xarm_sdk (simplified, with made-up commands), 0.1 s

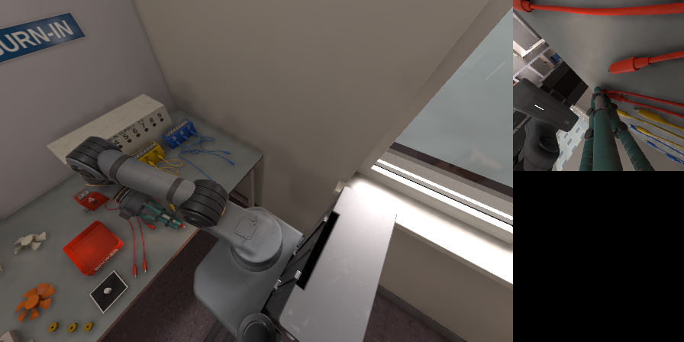R 381 96 22, -80 -20 -57, 55 13 -82, 12. Base. Camera -19 110 727, 33 -47 -82, -82 -58 0
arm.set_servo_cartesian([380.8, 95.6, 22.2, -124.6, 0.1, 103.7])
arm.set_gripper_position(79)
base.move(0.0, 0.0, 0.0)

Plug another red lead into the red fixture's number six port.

arm.set_servo_cartesian([380.5, 97.9, 28.2, -124.5, 0.2, 103.7])
arm.set_gripper_position(0)
